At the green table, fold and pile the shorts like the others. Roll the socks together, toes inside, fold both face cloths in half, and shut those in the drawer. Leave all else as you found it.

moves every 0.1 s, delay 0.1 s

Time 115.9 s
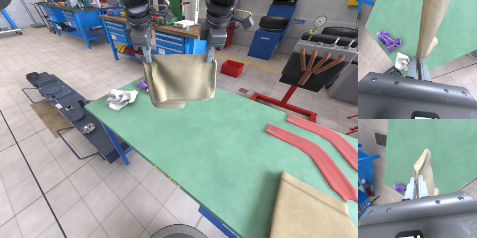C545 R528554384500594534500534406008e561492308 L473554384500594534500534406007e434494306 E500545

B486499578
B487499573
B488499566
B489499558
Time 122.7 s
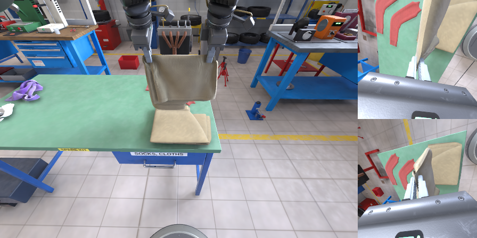C545 R529554384500594534500534406007e565492307 L473554384500594534500534406007e437494309 E500545

hold
hold
hold
hold
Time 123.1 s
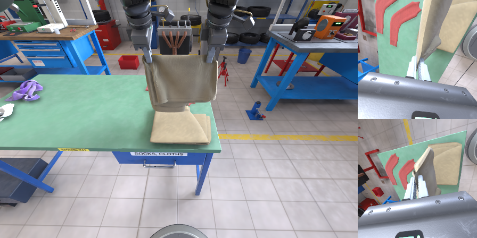C545 R529554384500594534500534406007e565492307 L473554384500594534500534406007e437494309 E500545

hold
hold
hold
R500502508501500500500 L500501509501500500500
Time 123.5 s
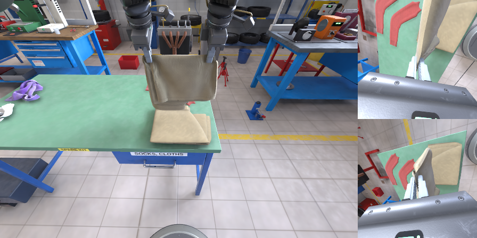C545 R529554384500594534500534406007e565492307 L473554384500594534500534406007e437494309 E500545

R501504517503500500500 L501504518503500500500
R501506523504500500500 L501506523504500500500
R502506523504500500500 L501507524504500500500
R501506521503500500500 L501506523504500500500
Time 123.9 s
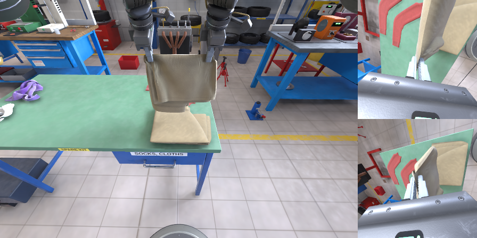C545 R529556391499593538500538407007e562496311 L473556391500593538500538407007e441498312 E500545

R501505520504501500500 L500505521504500501500
R501505521504501499500 L500504521504500501500
R502505522504500499500 L501505522504500500500
R501505522504500500500e490517511 L501505523504500500500
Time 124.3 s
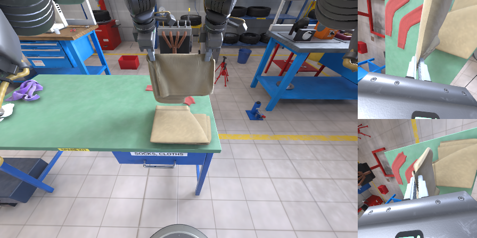C545 R530559400500591542500542409007e558501314 L474559400500591542500542409007e446503316 E500545

R501506520504500500500e492519512 L501506522
R501510513e498516510 L501510514503500500500
R501515506502501500500 L500514506
R500516502502501500500 L499516501502500500500
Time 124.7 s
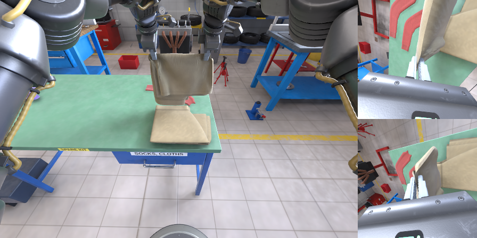C545 R530563406500589545500545411007e557507318 L474563407500589545500545411007e448508318 E500545

R499516499 L499517500
R501515495501500500500 L500516495502500501500
R501515490501500500500 L500514490
R501513486 L500512486
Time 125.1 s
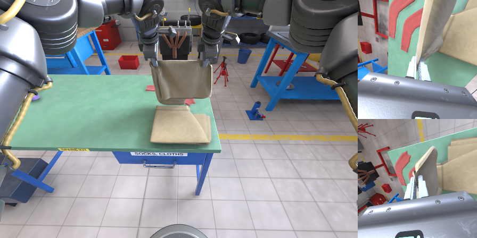C545 R530570406500588547500547412007e563509319 L474570407500588547500547412007e443509319 E500545

R500512485501500500500 L499511485501500500500
R500513485501500500500 L499512486
R500514486501500500500 L500514486501500500500
R501514487 L500515486
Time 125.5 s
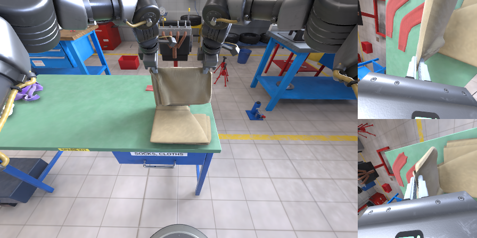C545 R530575400500588548500548412007e570509320 L474575401500588548500548412007e435509320 E500545

R501514486501500500500 L500514486501500500500
R500514485 L500514485
R500514485 L500515485
R500515485501501500500 L499515485501500500500
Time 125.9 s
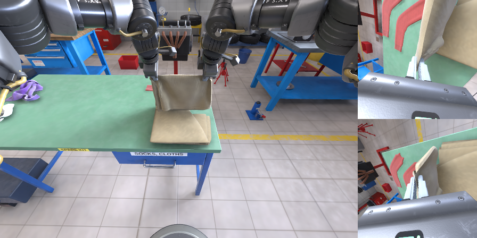C545 R530581395500587549500549413007e575510320 L474582395500587549500549413007e430510320 E500545

R501515486 L499515486
R501515485501500500500 L500514485501501500500
R500513485502500500500e507500499 L500513485502501500500
R500513484502500500500 L500512485503500500500
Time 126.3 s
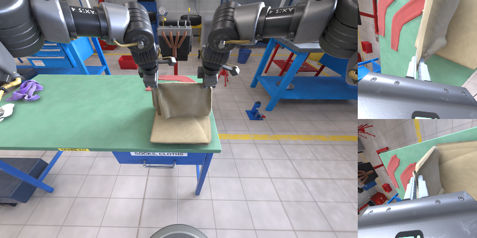C545 R530588388500586551500551414007e579511320 L474588389500586551500551414007e426511320 E500545

R500512484503500500500 L499512484
R500513485 L499513484502500500500
R501513485502500500500 L500513485503500500500
R501513485502500500500 L500513485
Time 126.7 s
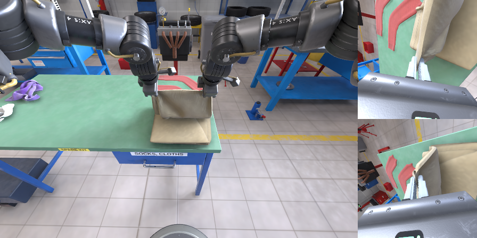C545 R530593382500584554500554416007e581513320 L474593383500584554500554416007e423513321 E500545

R500512485503500500500 L500512486502500500500
R500507491 L500508491
L499503496
R500500500
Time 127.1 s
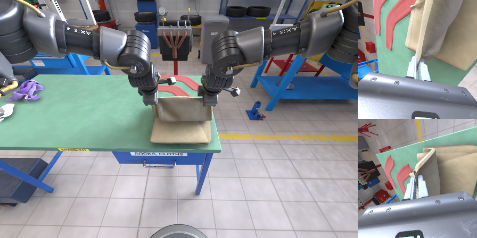C545 R530597378500583556500556417007e582514321 L474597379501583556500556417007e422514321 E500545

hold
L500499500
hold
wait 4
R501504495501500500500 L500504495502500501500
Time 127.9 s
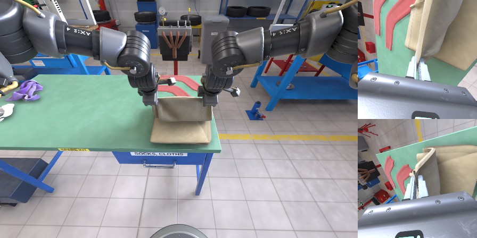C545 R530597378500583556500556417007e582514321 L474597379501583555500555417007e422514321 E500545

R501508490502500499500 L500508490
R501511487503500499500 L500511487503500500500
R500511487503501500500 L499511487
R500511487502501500500 L499511487503500500500
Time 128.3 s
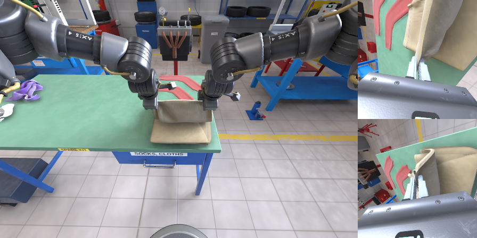C545 R530601374500581558500558419007e582515321 L474601375500581558500558419007e422515322 E500545

R500511488502500500500 L499511488
R500511488502500500500e495502502 L500511488502500500500
R500511488503500500500e493502502 L500511488503500500500
R500510488503500500500e493503502 L500510488
